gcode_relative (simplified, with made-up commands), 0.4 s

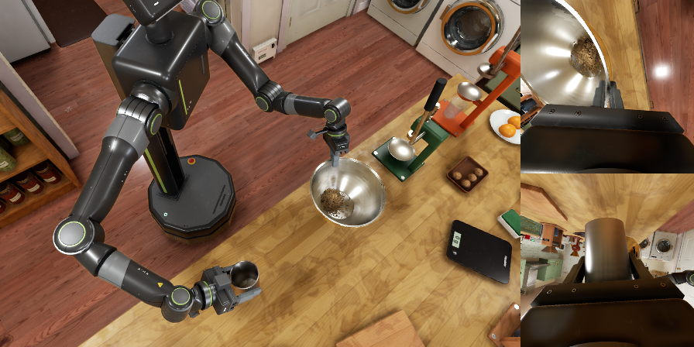R 509 -532 1068, 68 59 -44, -72 64 -26, 74. L 674 -48 1028, 26 -27 -93, -46 81 -37, 8. Camera 540 -701 1984, -9 48 -87, 95 29 6

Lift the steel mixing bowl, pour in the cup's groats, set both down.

T1 G91 G1 X-78.3 Y-8.1 Z-68.3 A6.4 B9.6 C6.5 S64.9
T2 G91 G1 X9.9 Y18.3 Z-22.6 A-0.1 B0.1 C6.2 S0.0
